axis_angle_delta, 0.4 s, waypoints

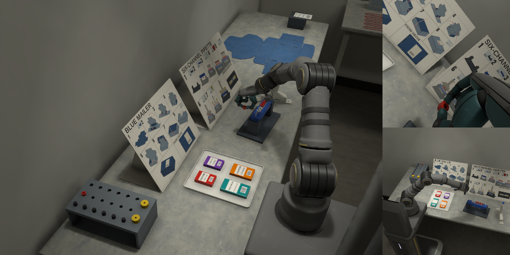R 360 -412 158, 3 -4 -100, 100 -3 4, 4, tips 14 27 90, 15 49 92, 5 37 53. Base. Camera 104 736 991, 30 -72 -63, -92 -40 2

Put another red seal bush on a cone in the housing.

position: -4.3 -9.1 -2.4; rotation: -0.13 -0.03 -0.99 4.4; gripper: 0.0; thumb: 0.1 0.6 -0.2; index: 0.1 -0.7 -0.3; middle: 0.0 0.0 0.0
